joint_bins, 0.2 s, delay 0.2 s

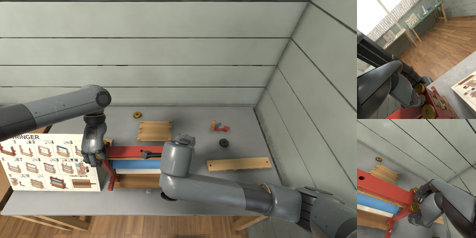R joints 26 28 -70 120 -4 -103 91, 423 -10 284, 0 -1 -100, 96 -27 0, 37, tips 17 20 124, 26 73 125, 6 74 125, -13 40 67. L joints 50 68 -66 106 103 -101 -133, 423 289 287, 0 0 -100, 100 -1 0, 37, tips 17 -20 124, 26 -74 125, 6 -74 125, -13 -40 67. Torso joints 861. Base. Head 0 50. Camera 126 0 851, 64 0 -77, 0 -100 0

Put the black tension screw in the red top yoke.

127 129 128 129 128 128 128 99 128 128 128 128 128 128 128 128 128 128 128 128 128 128 128 129 128 128 129 99 128 128 128 128 128 128 128 128 128 128 128 128 128 128 128 128 128 128
